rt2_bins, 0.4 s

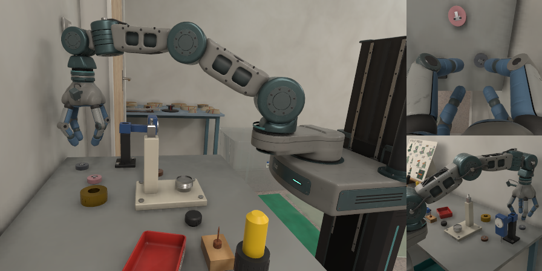R 719 -148 94, -1 0 -100, 70 -71 -1, 54, tips 0 -36 157, 36 0 158, 0 37 158, -36 0 158. Base. Camera 564 603 297, -24 -94 -25, -97 23 6

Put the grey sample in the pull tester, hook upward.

0 128 128 117 127 129 128 169 128 128 128 128 128 128 128 128 128 128 128 128 128 128 128
